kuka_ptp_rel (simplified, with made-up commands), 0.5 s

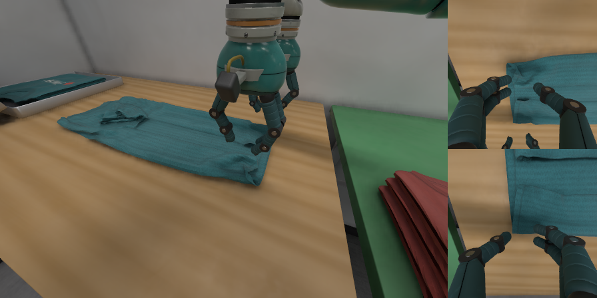R joints 60 54 -45 85 73 -96 -11, 513 -292 90, 1 -1 -100, 68 74 0, 36, tips 0 -27 146, 12 26 147, -12 26 146. L joints 88 7 -71 78 -105 87 128, 390 -153 100, 6 -5 -100, 75 66 1, 36, tips 0 27 146, 12 -26 147, -12 -26 147. Torso joints 487. Base. Head -22 38. Camera 188 -33 257, 73 -30 -61, -38 -93 0

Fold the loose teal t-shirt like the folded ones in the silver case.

R: PTP_REL {A1 -0.56, A2 0.63, A3 0.35, A4 -0.49, A5 -0.01, A6 0.41, A7 0.45}
R: GRIP(35.7)
L: PTP_REL {A1 0.05, A2 -3.37, A3 -0.36, A4 -4.77, A5 -0.87, A6 -1.23, A7 2.11}
L: GRIP(35.7)
